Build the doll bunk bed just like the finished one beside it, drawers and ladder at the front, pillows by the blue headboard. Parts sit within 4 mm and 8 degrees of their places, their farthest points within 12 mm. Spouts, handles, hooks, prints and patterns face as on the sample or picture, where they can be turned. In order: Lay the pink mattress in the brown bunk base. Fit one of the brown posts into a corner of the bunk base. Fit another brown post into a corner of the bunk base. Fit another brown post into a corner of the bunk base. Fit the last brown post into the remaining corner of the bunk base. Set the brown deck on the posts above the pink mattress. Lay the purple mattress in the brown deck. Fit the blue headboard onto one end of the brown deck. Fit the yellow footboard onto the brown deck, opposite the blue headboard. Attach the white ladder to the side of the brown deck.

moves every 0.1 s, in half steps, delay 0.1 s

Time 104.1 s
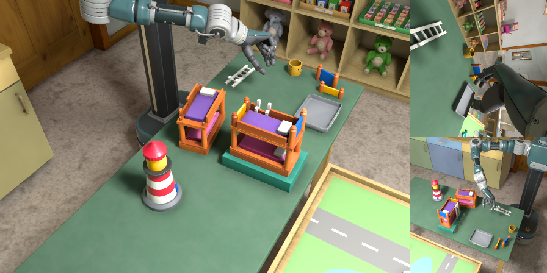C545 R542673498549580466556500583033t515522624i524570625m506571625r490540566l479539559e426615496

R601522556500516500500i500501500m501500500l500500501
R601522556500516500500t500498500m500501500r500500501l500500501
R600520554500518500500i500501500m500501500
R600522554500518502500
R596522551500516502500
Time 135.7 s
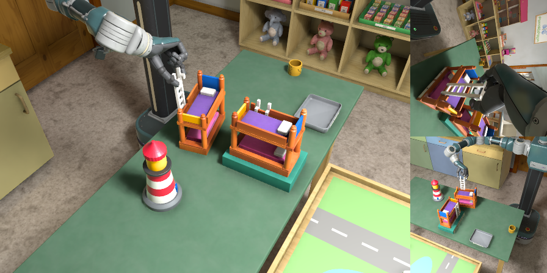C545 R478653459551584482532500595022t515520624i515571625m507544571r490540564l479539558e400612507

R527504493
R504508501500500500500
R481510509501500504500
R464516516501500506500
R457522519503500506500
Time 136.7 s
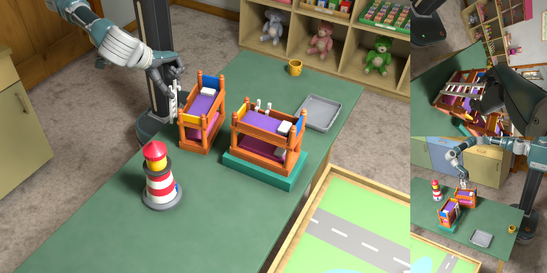C545 R473666461543589485532500595022t515520624i515571625m507544571r490540564l479539558e399612508

R504542501504500512500
R502532502503500508500
R500522502503500506500
R500512502
hold
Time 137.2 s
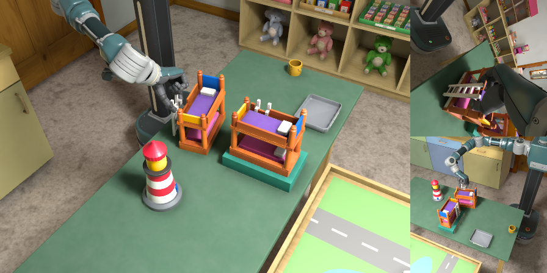C545 R473677461535593488532500595022t515520624i515571625m507544571r490540564l479539558e404614505

hold
hold
R505502503
R509506503
R509508503500502502500
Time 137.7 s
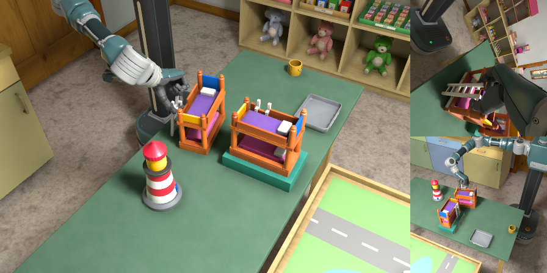C545 R474677461535593489532500595022t515520624i515571625m507544571r490540564l479539558e405614504

R506508501
R502508502
R500506502
hold
hold
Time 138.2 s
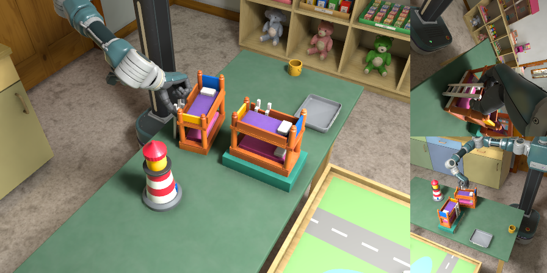C545 R475680461534593489533500594022t515520624i515571625m507544571r490540564l479539558e406615503

hold
Rt500501500i500499500
Rt500499500i500501500
Rt500498500i500502500
Rt500498500i500502500
Rt500497500i500503500
Rt500497500i500505500m500500501r500500501l500500501
Rm500500502r500500502
Ri500503500l500500502
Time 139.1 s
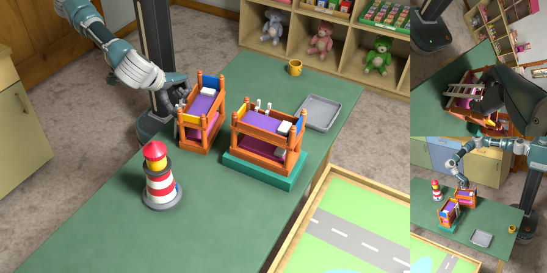C545 R475680461534593489533500594028t515517624i515575625m507544572r490540564l479539558e406615503

Rm500500502
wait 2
R499496504
R496482503
R494466501i500501500
R496472503
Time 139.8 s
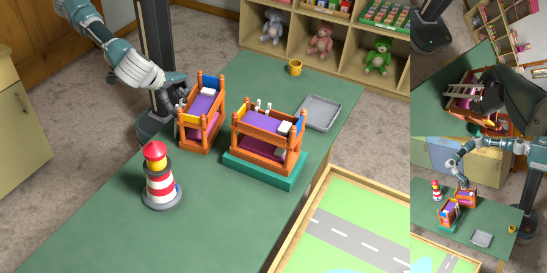C545 R475679461534593488533500594030t515516624i515578625m507544574r490540566l479539560e406614504

hold
R500498502
hold
Rt500503500i500498500
Rt500505500i500495500
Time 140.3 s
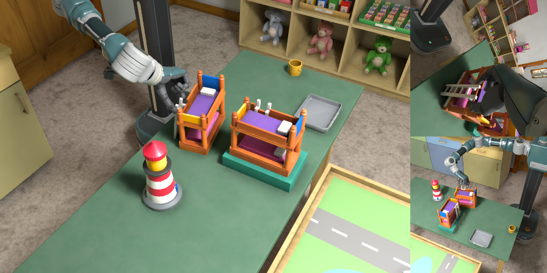C545 R475675460534593488533500594030t515516624i515578625m507544574r490540566l479539560e405614504

R500496502
Rt500504500i500496500
Rt500504500i500496500
Rt500504500i500496500
Rt500501500i500501500
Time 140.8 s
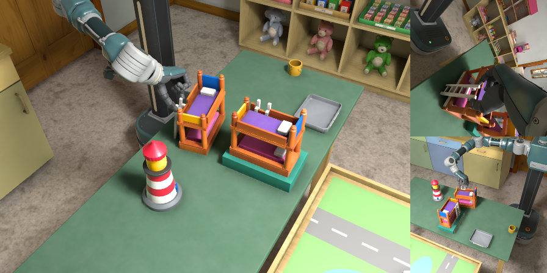C545 R475675460534593488533500594021t515522625i515572625m507544574r490540566l479539560e405614504

Rt500503499i500497499
Rt501508499i501492499m500500497r500501498l500500498
Rt501511498i501488498r500500497
Rm500500497l501500497
R499496504t501512498i502488498m500500497r500500497
R497492505498500498500m500500497r500500497l501501498
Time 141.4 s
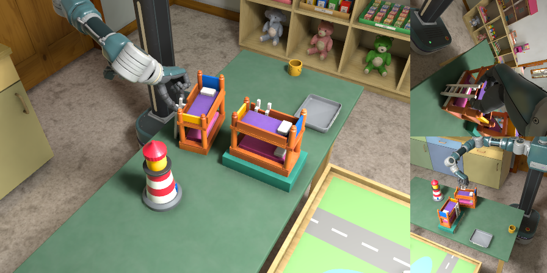C545 R475675460534593488533500594020t515523624i515571625m507544571r490540563l479539557e405614504

R493484505495500495500m500500497r500500497l500500498
R493478505494500489500m500500497r500500497l500500498
R497476505495500485500
R505482503495500485500m500500497r500501497l500501498
R510490498496500488500
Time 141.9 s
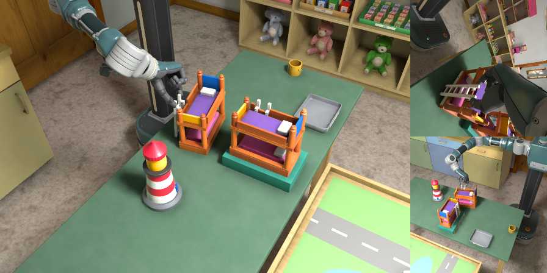C545 R474671461541590485533500594019t515523625i516571625m507544567r491540559l479540554e401613506

R514498498497500492500m500500497l500501498
R516502497m500501498r499501499
R510506500
R502508502
R498510502i500489497r500501499l500501499
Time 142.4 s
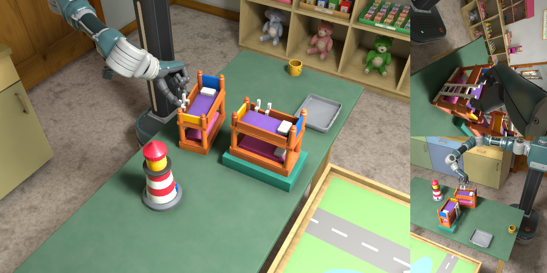C545 R477671460546587484533501594020t515523625i516571625m507545563r490541557l478541552e402613506

R498508502
R499504504
hold
R499500504
hold
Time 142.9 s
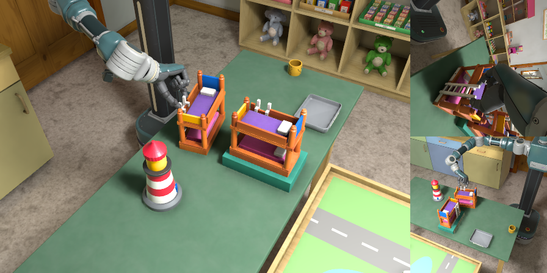C545 R477673460546587483533501594020t515523625i514571625m507545563r490542556l478542551e402613506

hold
hold
R500500502
R500502502
hold
R498502502
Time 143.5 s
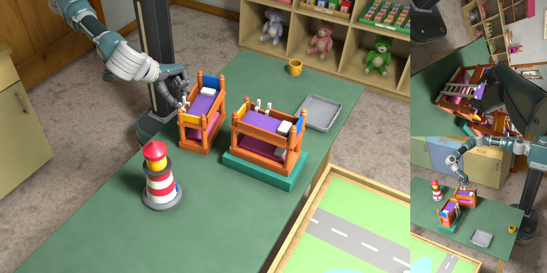C545 R477673460546587483533501594020t515523625i514571625m507545563r490542556l478542551e402613506

hold
R500502502
Rt501508498i501491499r500501500
R500500502t500503500i500497500r500501500
Rt500499500i500501500r500499500
R500498502t500498500r500499500
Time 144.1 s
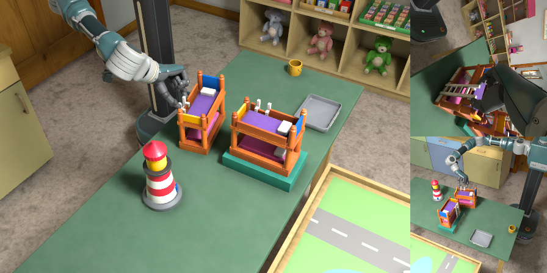C545 R477673459546587483533501594020t514523624i514572625m507545563r490543556l478542551e402613506

R500496502t500498500i500501500
R500484502t500497500i500502500
R501470504t500493500i500506500m500500502r500500501l500499501
R497456509t501490500i501509500m500499506r500498503
R495448517i501506500r500499506l501498505
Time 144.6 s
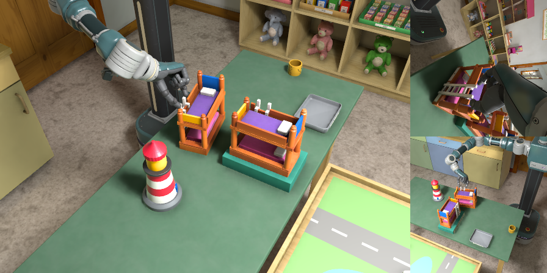C545 R477670459546587484533501594026t514519624i514576625m507545563r490542556l478542551e402613506

R491444532m499500506r500499504l501499504
R490448546m499500506r500500503l501498504
R486454551r500500502l501498503
R488464549r500500502l500499503e465502524
R490472540r500500502l500500502e475504518
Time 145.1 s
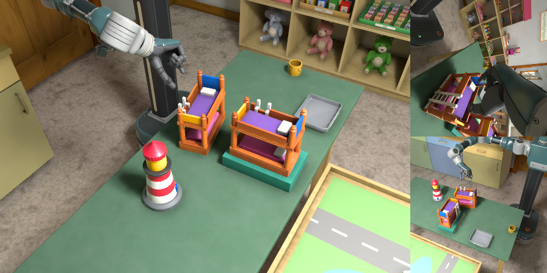C545 R474657468546587483533501594037t515511624i515582625m506544573r490540562l479538557e394611511

R493478530r500500502e482502513
R495486517r500500502l500501501e489500508
R499496508500500500500
hold
hold
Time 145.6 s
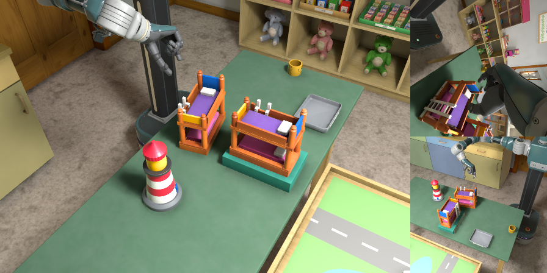C545 R473653474546587483533501594037t515511624i515582625m506544574r490540565l479539559e390611515

hold
hold
hold
hold
hold
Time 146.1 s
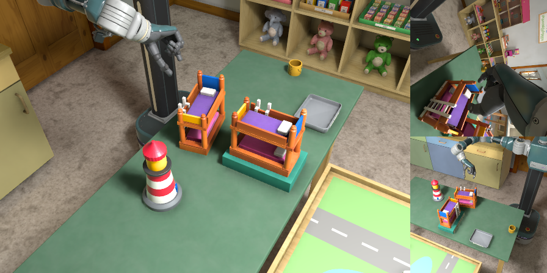C545 R473653474546587483533501594037t515511624i515582625m506544574r490540566l478539559e390611515

hold
hold
hold
hold
hold
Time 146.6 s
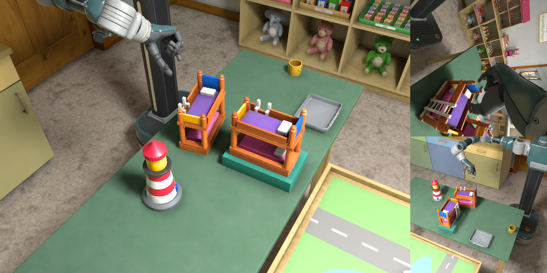C545 R473653474546587483533501594037t515511624i515582625m506544574r490540566l478539559e390611515

done
